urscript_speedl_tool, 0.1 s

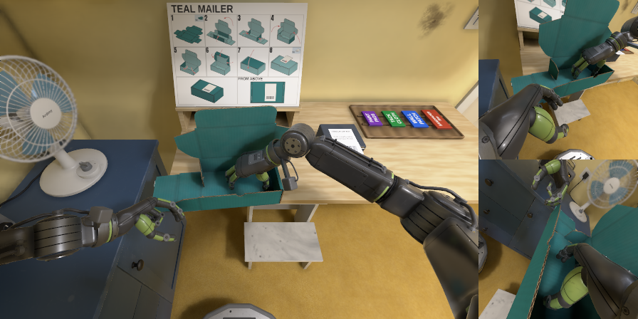R 27 533 367, -1 100 9, -100 -1 8, 82, tips 15 -2 124, 24 95 125, 6 94 125, -10 40 65, -21 39 59. L -158 507 226, 70 70 -13, -9 -9 -99, 38, tips 15 -21 124, 24 -73 125, 6 -73 125, -10 -41 66, -22 -39 60. Base. Head 0 49. Camera 1410, 0 75 66, 100 0 0

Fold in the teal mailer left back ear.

speedl(in_tool([0.004, 0.000, -0.003, 0.00, 0.00, 0.00]), a=5) # right
rq_move(44) # right
set_thumb([0.000, 0.000, 0.000]) # right
set_index([0.000, 0.000, 0.000]) # right
set_middle([0.000, 0.000, 0.000]) # right
set_ring([0.000, 0.000, 0.000]) # right
set_little([0.000, 0.000, 0.000]) # right
speedl(in_tool([-0.004, 0.002, 0.001, 0.00, 0.00, 0.00]), a=5) # left
rq_move(154) # left
set_thumb([0.000, 0.000, 0.000]) # left
set_index([0.000, 0.000, 0.000]) # left
set_middle([0.000, 0.000, 0.000]) # left
set_ring([0.000, 0.000, 0.000]) # left
set_little([0.000, 0.000, 0.000]) # left
set_base([0.000, 0.000, 0.00])
set_head([0.00, 0.00])
